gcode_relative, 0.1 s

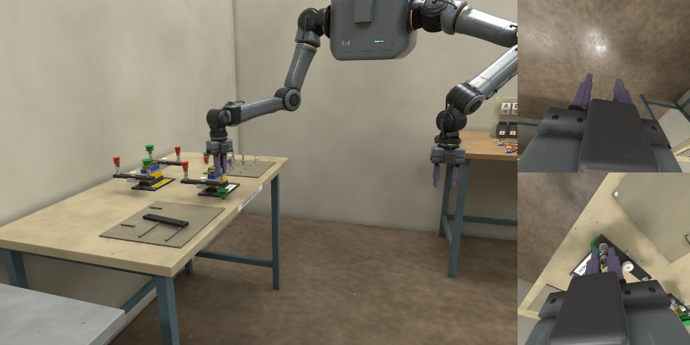R 502 -417 126, 0 0 -100, 92 -39 0, 16. L 301 370 137, 0 0 -100, 30 -96 0, 41. Base. Camera 1645 549 544, -79 -54 -28, -56 83 -3

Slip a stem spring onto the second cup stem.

T1 G91 G1 X0.2 Y0.0 Z-1.8 A0.0 B0.0 C0.0 S6.8
